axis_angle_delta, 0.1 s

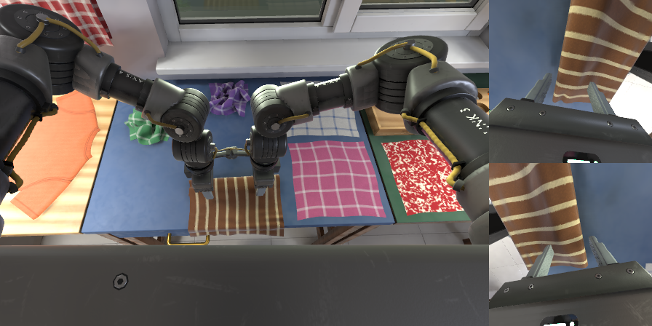R 404 -42 823, 0 4 -100, 100 7 1, 69. L 393 103 824, 0 -4 -100, -100 -7 0, 69. Base. Head 0 62. Camera 115 0 1473, 47 0 -88, 0 -100 0

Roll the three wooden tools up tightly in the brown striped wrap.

right position: 0.1 0.1 -1.0; rotation: -0.99 -0.13 -0.07 2.0
left position: 0.0 -0.1 -1.0; rotation: 1.00 -0.03 -0.02 1.9; gripper: 6.9
head: -0.2 0.0
